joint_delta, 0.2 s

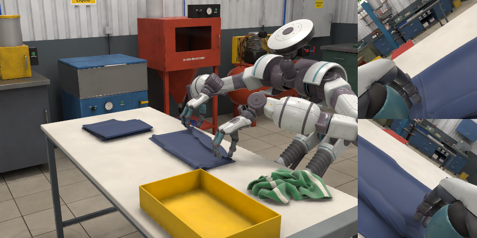R joints 93 57 -50 138 -141 91 -115, 657 -182 42, 17 1 -99, 99 1 17, 50, tips 22 22 153, 30 94 155, 6 93 154. L joints 108 59 -67 122 41 -75 63, 773 224 41, 21 0 -98, -98 0 -21, 50, tips 22 -23 153, 30 -93 155, 6 -93 155. Torso joints 238. Base. Camera 1753 1448 658, -50 -81 -29, -85 53 -1

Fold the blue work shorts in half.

R515493504493526517493500t500500500i500500500m500501500 L511497506493533486488499t500501499i500500500m500499500 B500500500
